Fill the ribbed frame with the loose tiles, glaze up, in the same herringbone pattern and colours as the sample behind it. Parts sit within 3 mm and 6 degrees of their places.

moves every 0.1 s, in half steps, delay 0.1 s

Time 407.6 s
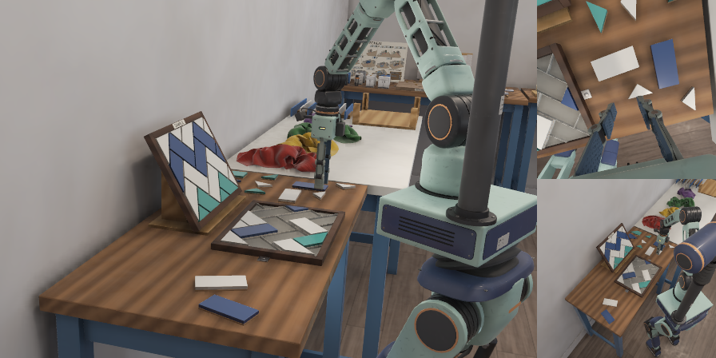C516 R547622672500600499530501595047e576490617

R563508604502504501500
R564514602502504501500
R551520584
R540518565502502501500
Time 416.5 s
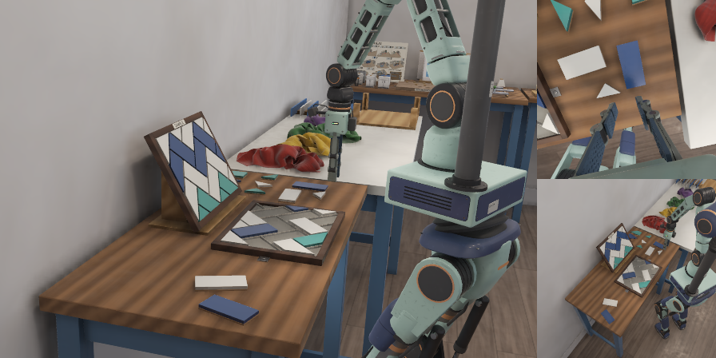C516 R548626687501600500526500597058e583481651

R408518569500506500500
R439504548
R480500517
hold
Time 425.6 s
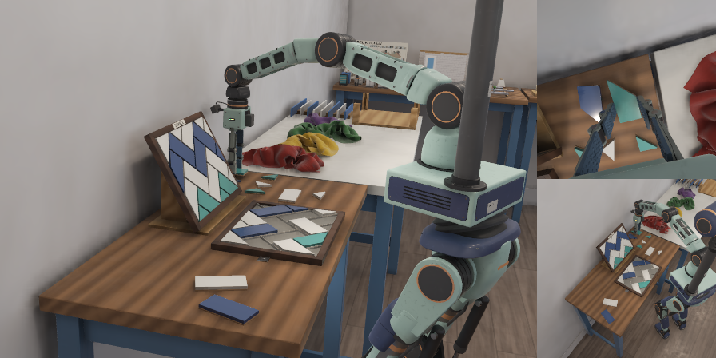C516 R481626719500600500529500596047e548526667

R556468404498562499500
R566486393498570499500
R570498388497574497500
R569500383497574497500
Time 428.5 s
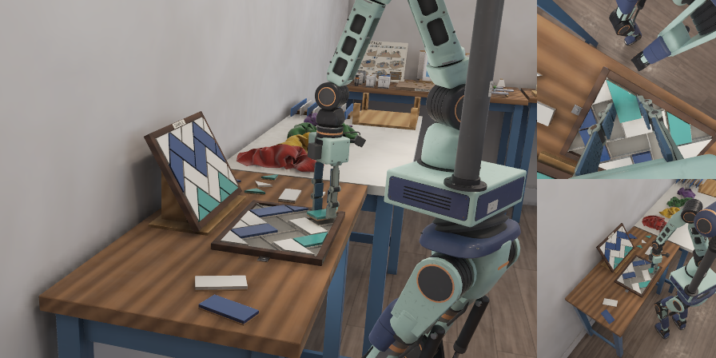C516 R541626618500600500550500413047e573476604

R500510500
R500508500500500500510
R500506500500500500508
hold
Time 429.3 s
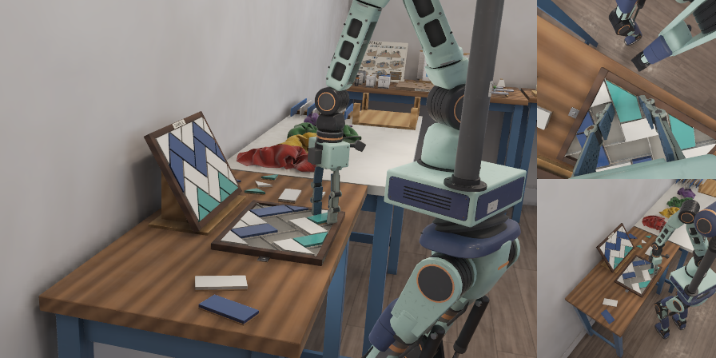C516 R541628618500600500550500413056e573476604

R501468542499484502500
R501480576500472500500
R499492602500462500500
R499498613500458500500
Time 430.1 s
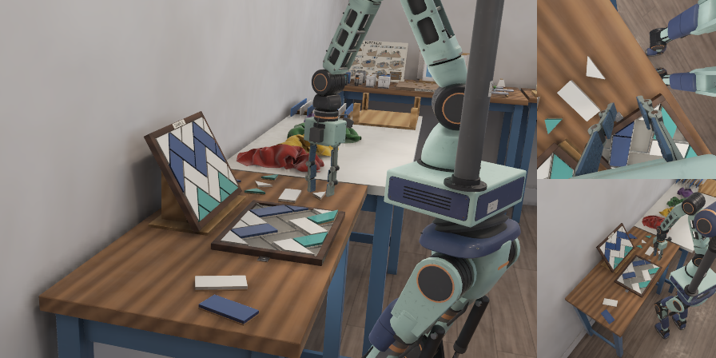C516 R541622656500600499585500447047e573477627

R501518595502464501500
R500518571502474501500
R499512542502484501500
R500508521502492501500
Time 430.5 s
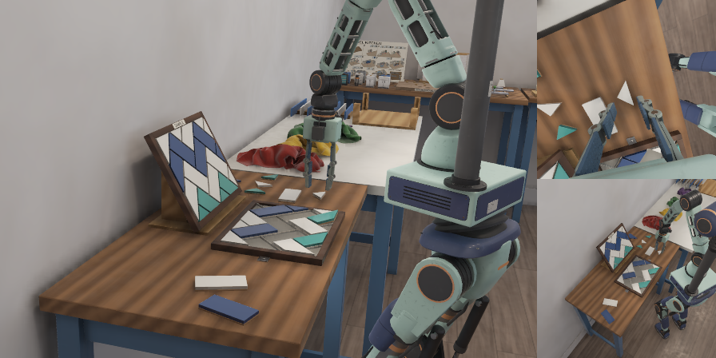C516 R541626675500600499595500469047e571482638

R500504506
hold
hold
hold
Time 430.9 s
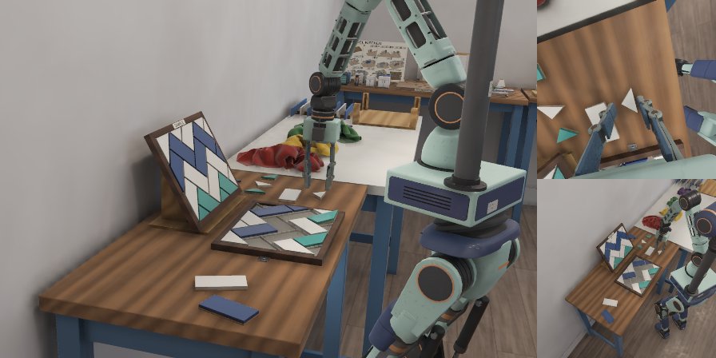C516 R541626676500600500596500471047e570482639

R503514499
R503528499
R503526499
R500514500500500500480
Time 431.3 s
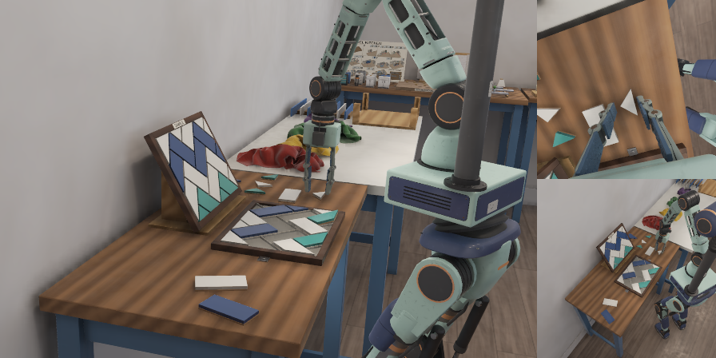C516 R542631676500600500596500470047e568484641

R500506500
hold
hold
hold
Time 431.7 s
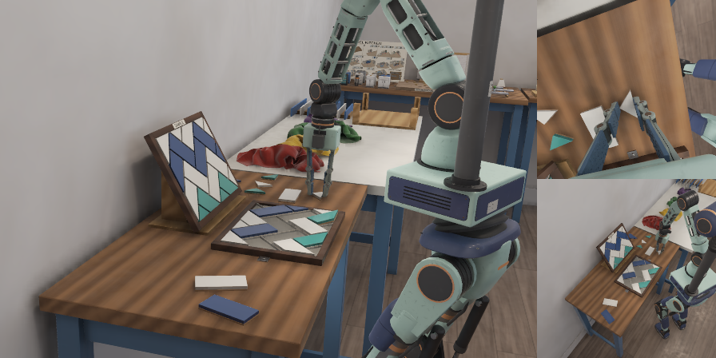C516 R542631676500600500596500471031e568485642

hold
R500496500500498500494
R499480497500496500500
R494464492500492500500
R478454476500472500500
R462456463500452500500
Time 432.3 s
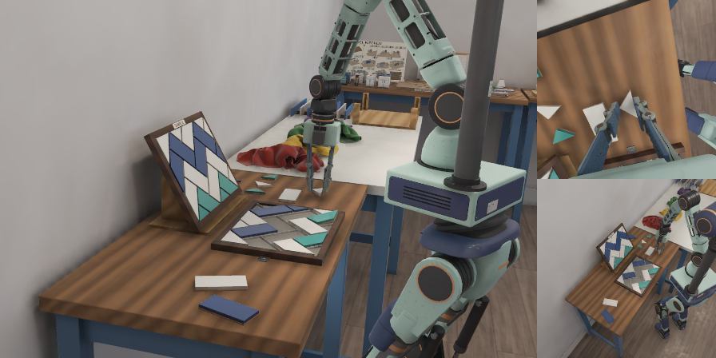C516 R541626675500600500597500476030e571481637

R449472450500436500500
R443490442500426500500
R438498438500422500500
R438500438500422500500
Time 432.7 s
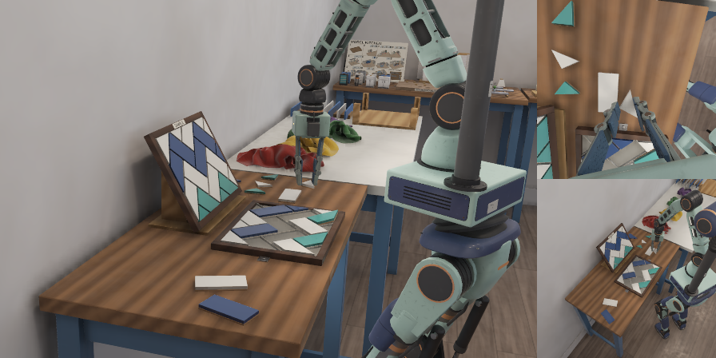C516 R529621663500600500596500526030e571480633

R439500441500424500500
R439500441499424502500
R440500439499424502500
R445500442500428500500
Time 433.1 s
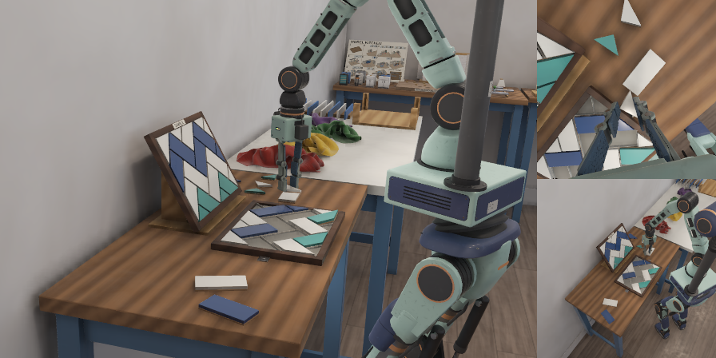C516 R514621649500600501560500580030e566482631

R453502451498438499500
R462504463497452501500
R478510478499472502500
R488514490499488502500
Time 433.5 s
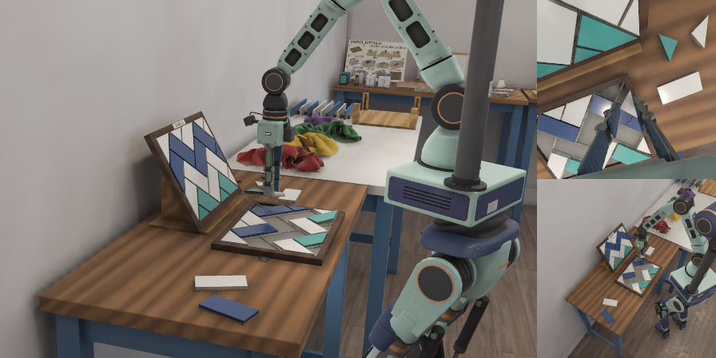C516 R506622641500600500529500596030e562485631

R497514497
R500510500500498500500
R502506501
R500504500
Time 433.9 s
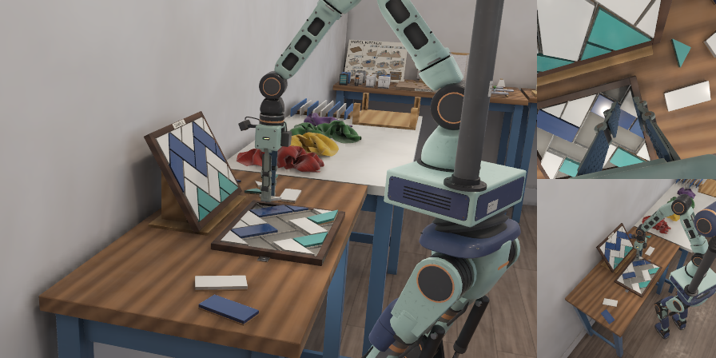C516 R505624640500600500525500597030e560486631

hold
hold
hold
R501506503
R501510504500502500500
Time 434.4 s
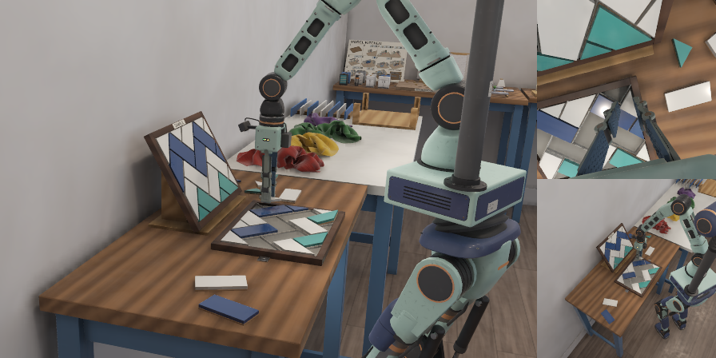C516 R505625640500600500525500597030e560486631

R499512504
R499512502
R500508500
R500504500500500500510
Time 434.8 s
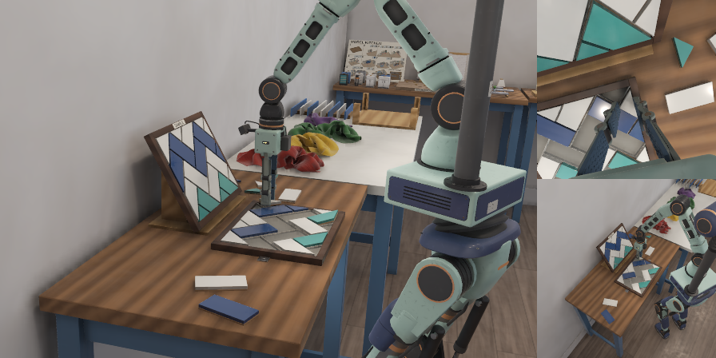C516 R505628641500600500526500597030e558488632

R500502500500500500509
hold
hold
R500496500
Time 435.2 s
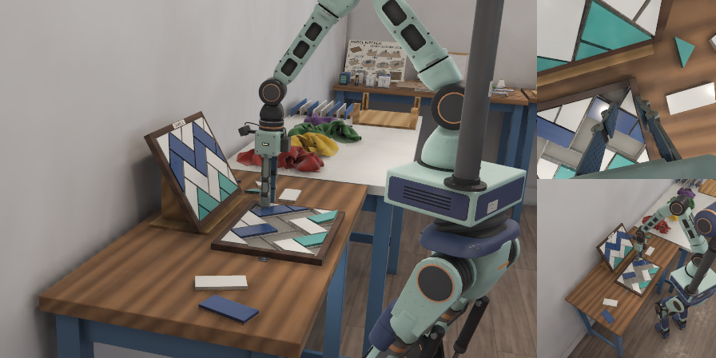C516 R505628641500600500526500597040e558488632

R503480505
R505466518500502500523
R507470557500504500500
R509484597500506500500
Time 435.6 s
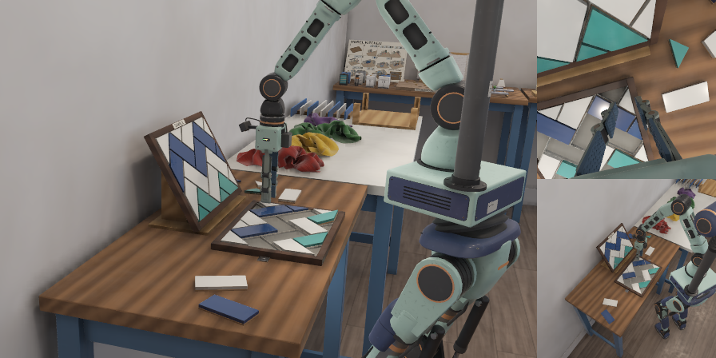C516 R506623644500600500527500596045e562485634

R502494625500508500500
R493498634500510500500
R474502626500510500500
R456502618500510500500
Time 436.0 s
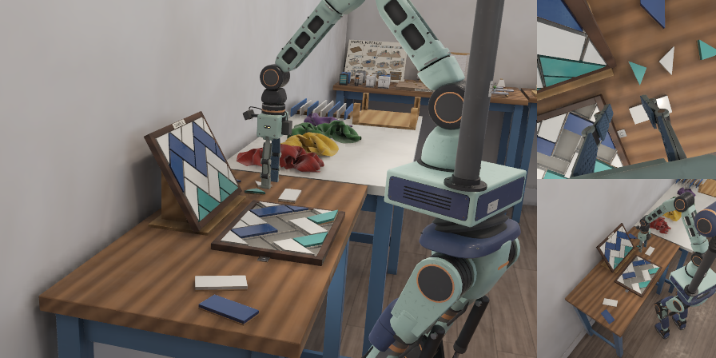C516 R506622670500600500533500594063e562491647

R434502607500510500500
R418504593502510501500
R402510582502510501500
R395514567501510503500
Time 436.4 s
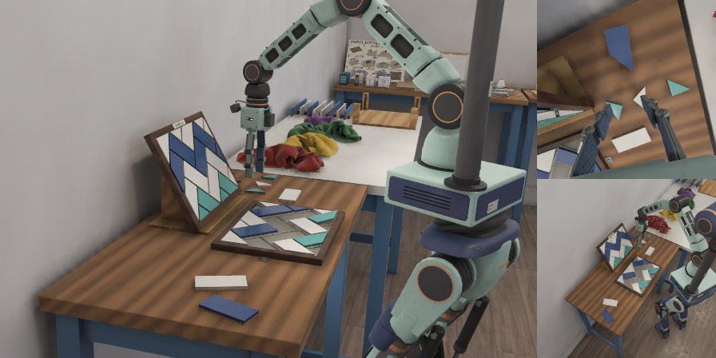C516 R490622693501600499540500592063e552508657

R398518551501510503500
R411518535
R437514520503504503500
R465508510
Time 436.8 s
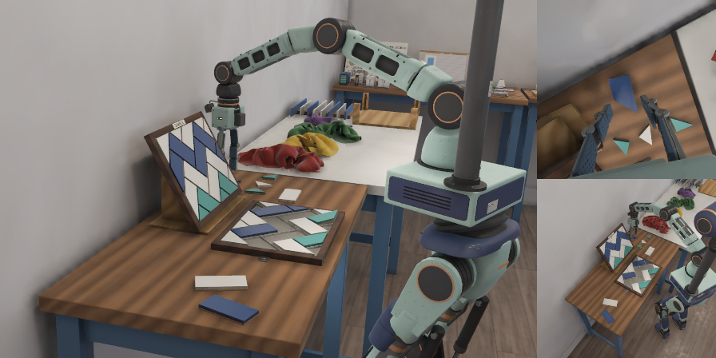C516 R471626703501600499545501589063e541531660

R487502502
R496500501
hold
hold
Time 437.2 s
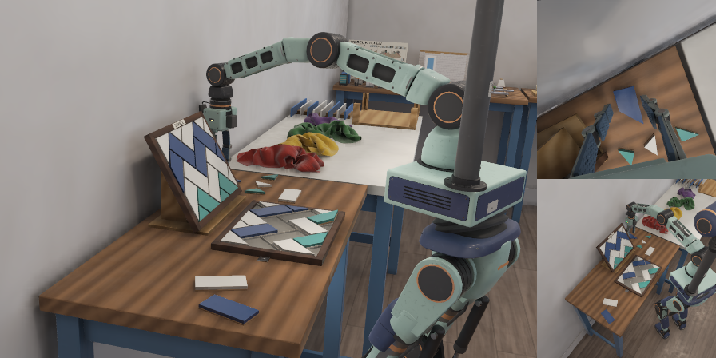C516 R468627704500600500546500589063e541533660

R498500499
hold
R500502500
R504512499
R507524498
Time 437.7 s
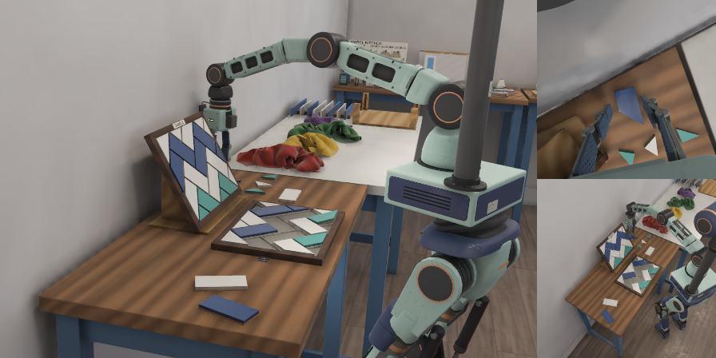C516 R468628704500600500546500589063e541533660

R506524500
R502516501500500500480
R500508500
hold
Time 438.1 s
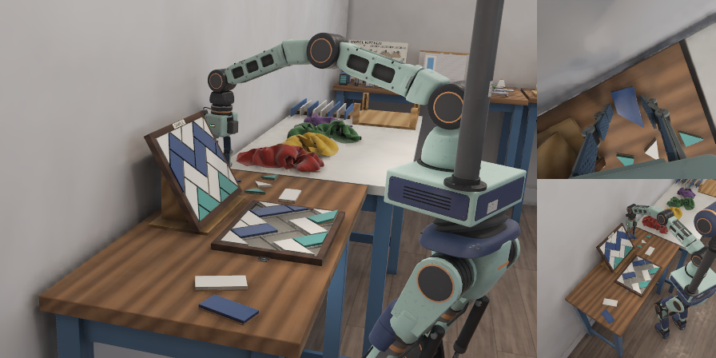C516 R469632704500600500546500589060e541534661

hold
hold
hold
R500496500500500500494
R503482497
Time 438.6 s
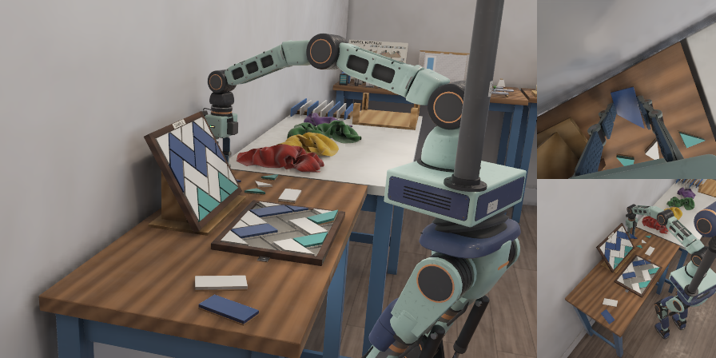C516 R469632704500600500546500589047e541534661

R511464493
R534454471500504500500
R559454447500508500500
R579466424501512498500
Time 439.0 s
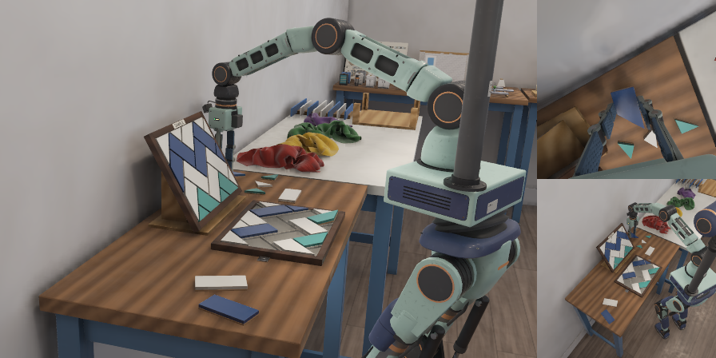C516 R478622696498600501550500587047e546516657

R587484412499514497500
R587498404497514497500
R582500400497514497500
R571502395499514497500
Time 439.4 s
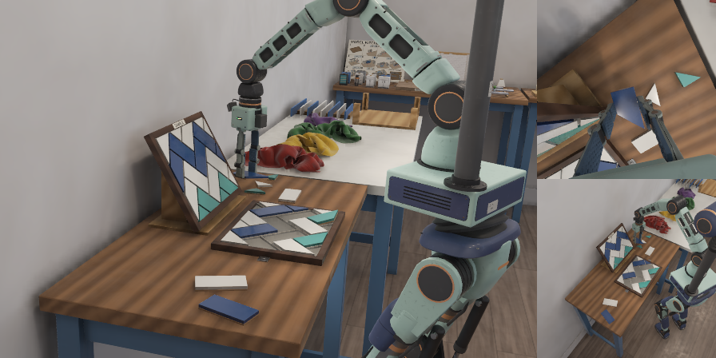C516 R494621678499600500557500582047e556496646

R563500394499514497500
R555500394499514497500
R549500394499516497500
R540502389499516497500
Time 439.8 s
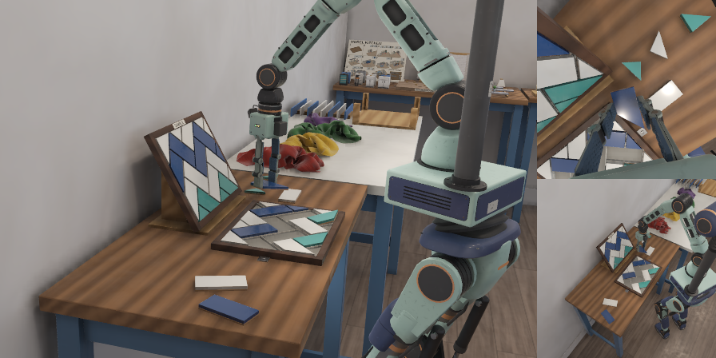C516 R506621654499600501566500575047e562485633

R529500390499514497500
R521500389499514497500
R514500385498514499500
R504500382498514499500
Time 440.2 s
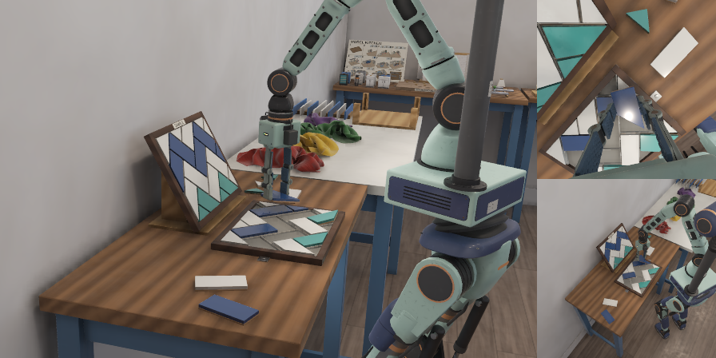C516 R511621626499600501575500566047e565481620

R497500384498514499500
R489500377498514499500
R481500376498514499500
R472500378498514499500
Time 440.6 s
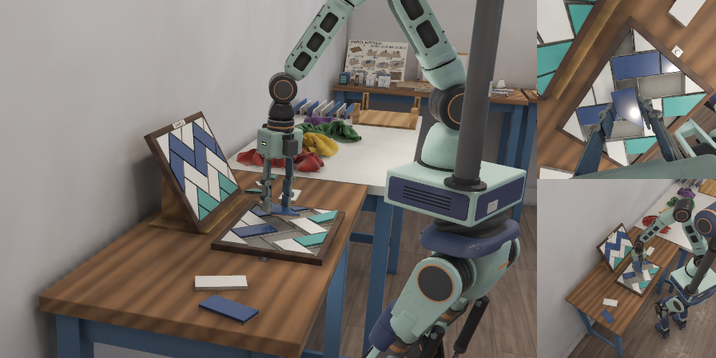C516 R509621603500600500581500559047e563482607

R467500380498514499500
R466500395500512500500
R471504415500508500500
R480510445497504501500
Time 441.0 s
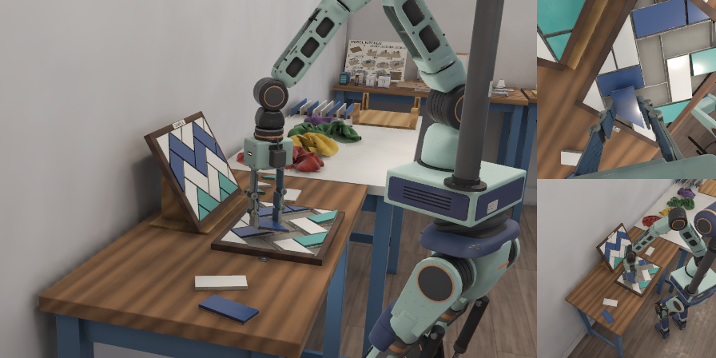C516 R502621580501600501586499551047e559486595

R490512474497502501500
R496512492
R499510497
R500508500
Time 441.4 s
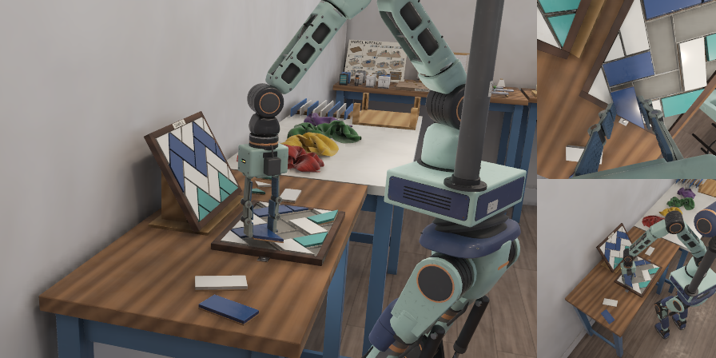C516 R500624577500600500586500550047e557488593

R499504502
hold
R500500500
hold
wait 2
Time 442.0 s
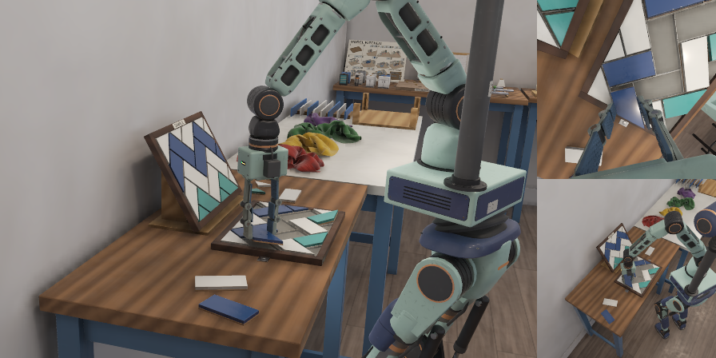C516 R500625577500600500586500551047e556489593

R497504501
R495510503
R495512503
R498510499
R500508500
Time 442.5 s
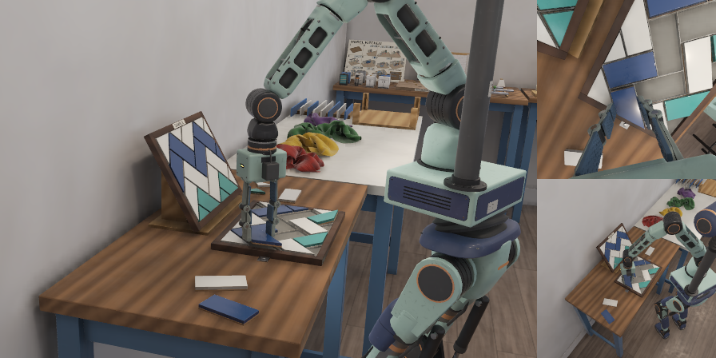C516 R500627577500600500586500550047e555490593

R500506500500500500510
R500502500500500500509
hold
hold
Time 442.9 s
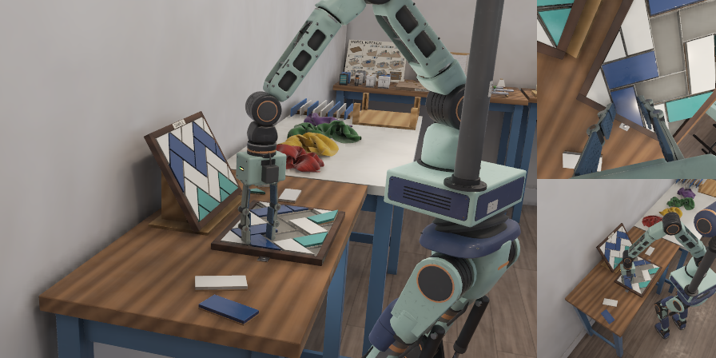C516 R500628577500600500586500551056e554491593

R500496500
R499480496
R498466487500498500507
R493470456500492500500
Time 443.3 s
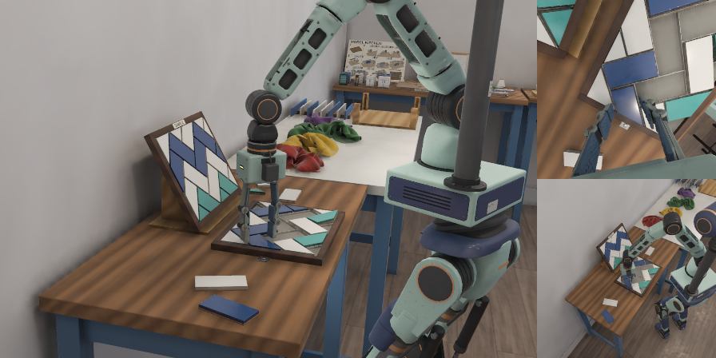C516 R499625576500600500586500551056e557489593

R487484422500486500500
R484496394500480500500
R482500381500478500500
R481500376500476500500
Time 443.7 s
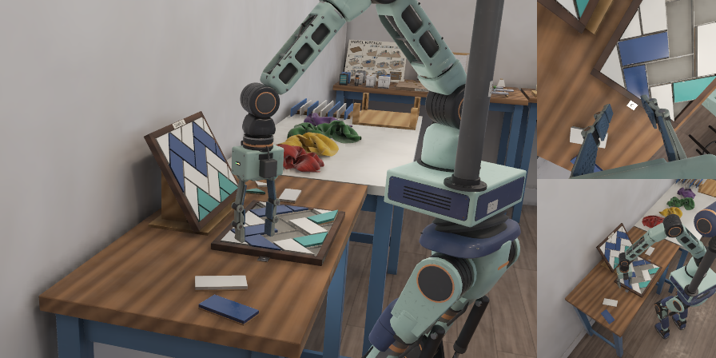C516 R496622558500600500580500560063e555493584

R482500372500476500500
R481502374500476500500
R480504374497476501500
R480510380497478501500
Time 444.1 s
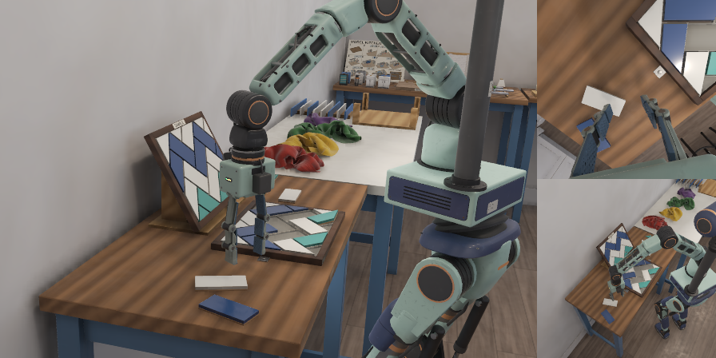C516 R492622527501600501566499575063e551505571

R480514384497478501500
R485518403497482501500
R488518425497486501500
R491514457499492502500
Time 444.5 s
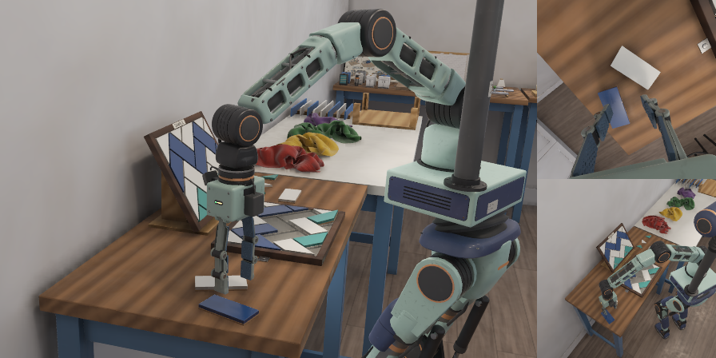C516 R488626506501600501555499584063e548521560

R495508477499496502500
R496504492
hold
hold
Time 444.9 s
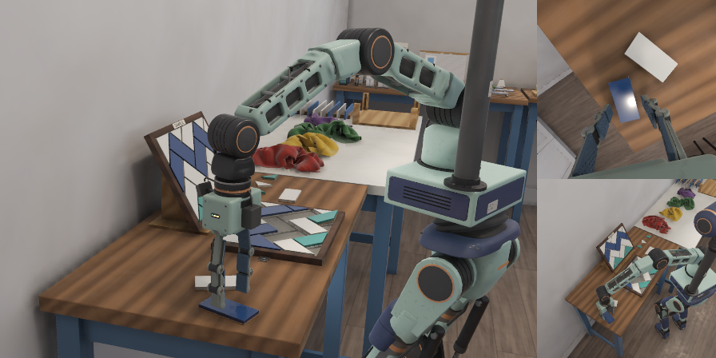C516 R488627503500600501553500585063e548524558

hold
R496514499
R492526498
R494526498
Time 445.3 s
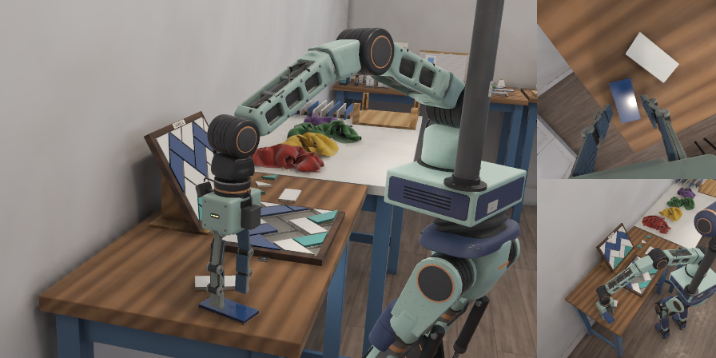C516 R487629503500600500553500585063e547527558

R498514499500500500480
hold
R500502500
hold
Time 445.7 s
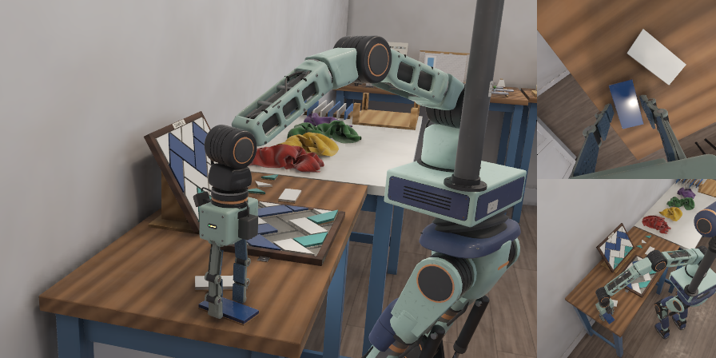C516 R487631503500600500553500585049e547528558

hold
hold
R500498500500500500493
R501482504500500500504
R503462516498502499500
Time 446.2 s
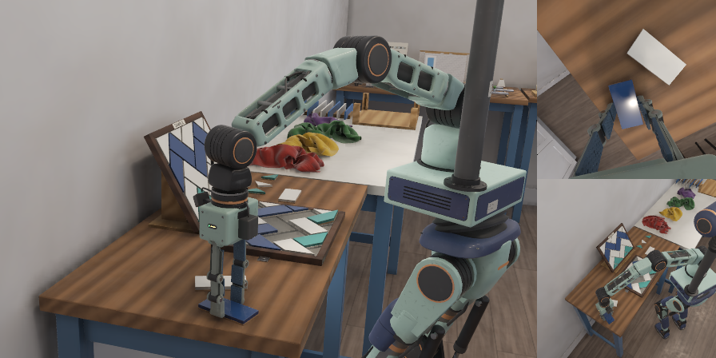C516 R487630503500600500553500585047e547527558

R512450548498506499500
R518454581500510500500
R523470610502514501500
R527488624503516499500
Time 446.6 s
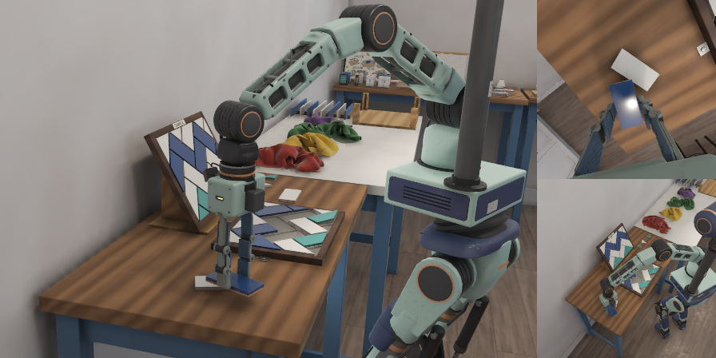C516 R491621523499600500560501580047e551508568

R532496630501518498500
R531498632501518498500
R531500634503516499500
R531502634503516497500
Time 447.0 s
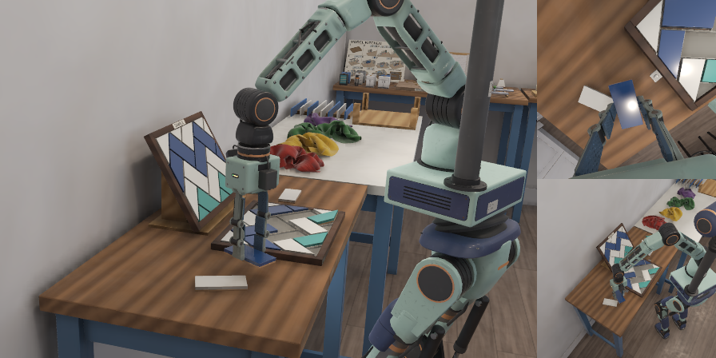C516 R497621548499600499569501572047e556494582

R531500632501518498500
R529500633501518498500
R529500631503516499500
R529500631503516499500
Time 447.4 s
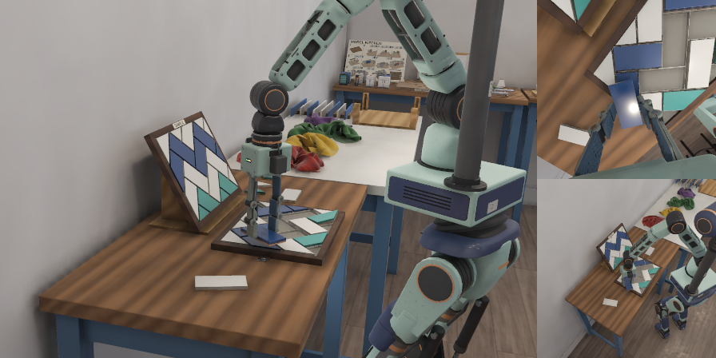C516 R503621577500600500578501563047e560486595

R528498629501516498500
R527500624501516498500
R524502602503514499500
R517504577502510501500
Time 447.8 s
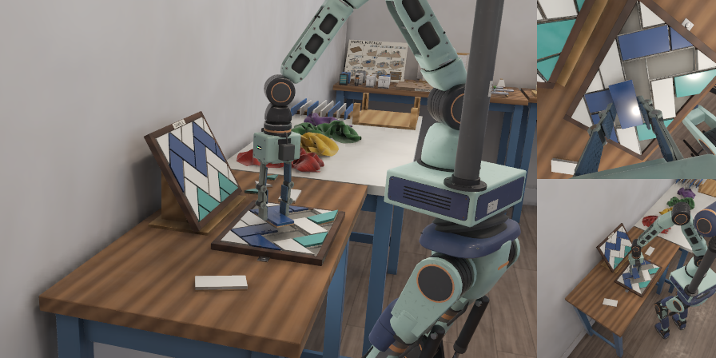C516 R510621605500600500585500552047e563481607

R510510547502506501500
R505514523
R502512507
R499508502
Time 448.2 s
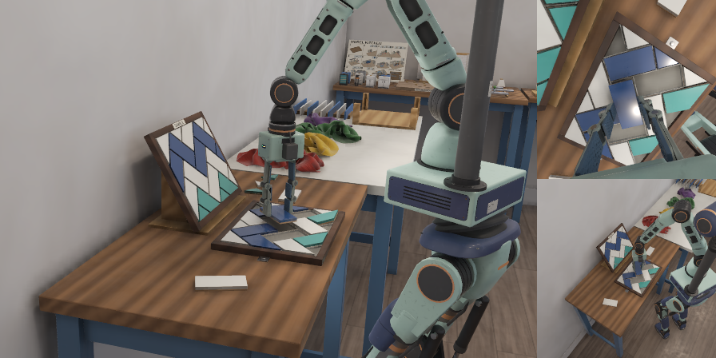C516 R511624610500600500586500551047e563482610

R500506500
R500504500
hold
hold
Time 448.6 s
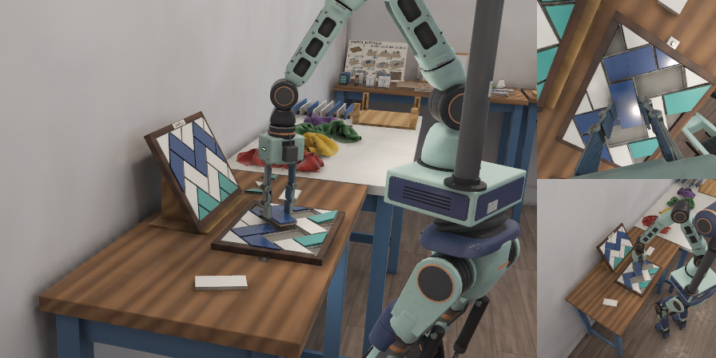C516 R511625610500600500586500551047e562482610

hold
R501504498
R503510499500502500500
R503512499
R502512501
R500508500
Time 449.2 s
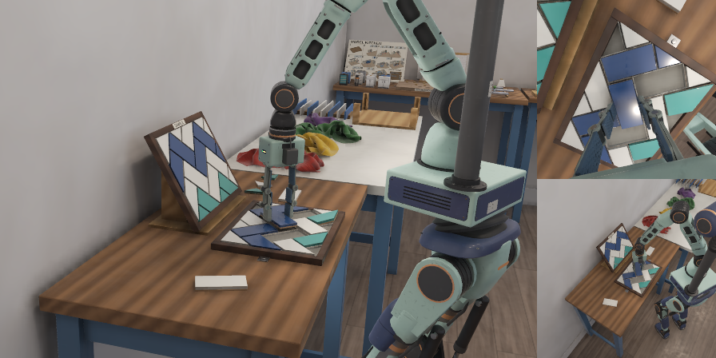C516 R511627610500600500587500550047e560484609

R500504500500500500510
R500502500500500500508
R500500500
hold
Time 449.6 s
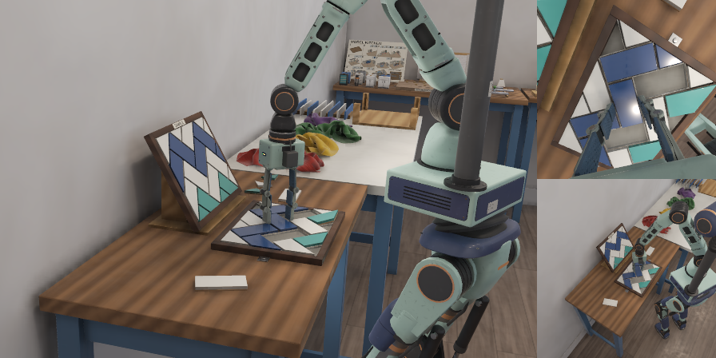C516 R512628610500600500587500550056e560484609

R499496502
R499480504
R498466514500498500491
R494470544500492500500
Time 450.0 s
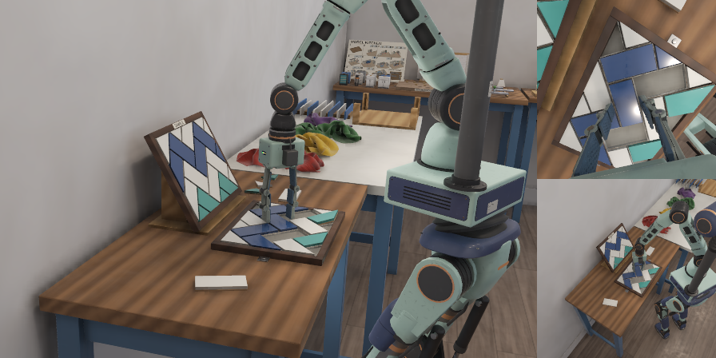C516 R511624611500600500586500551050e562482610

R488484576500486500500
R487496601500484500500
R484500615500482500500
R483500618500480500500
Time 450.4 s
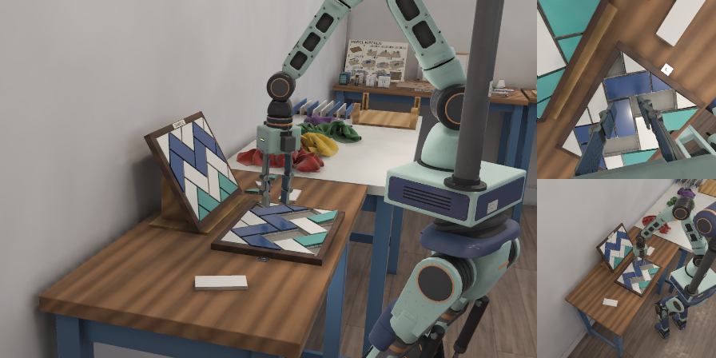C516 R509622628500600500581500559047e562483621

R482500622500478500500
R484500621500478500500
R482500622502480501500
R484500623502480501500
